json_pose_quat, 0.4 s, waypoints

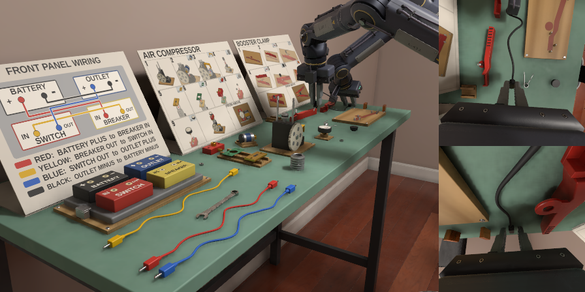R 572 -373 17, -3 -71 -71, 100 -4 -1, 25. L 588 -44 80, -1 -20 -98, -100 7 0, 11. Base. Camera 81 1311 374, 52 -80 -30, -84 -55 0
{"right": {"position": [0.572, -0.373, 0.017], "rotation": [0.263, 0.665, 0.641, -0.278], "gripper": 0.025}, "left": {"position": [0.588, -0.044, 0.080], "rotation": [0.073, 0.678, -0.728, 0.069], "gripper": 0.011}, "base": [0.000, 0.000, 0.000]}

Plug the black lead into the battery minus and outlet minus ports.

{"right": {"position": [0.572, -0.373, 0.018], "rotation": [0.263, 0.663, 0.643, -0.277], "gripper": 0.000}, "left": {"gripper": 0.000}}
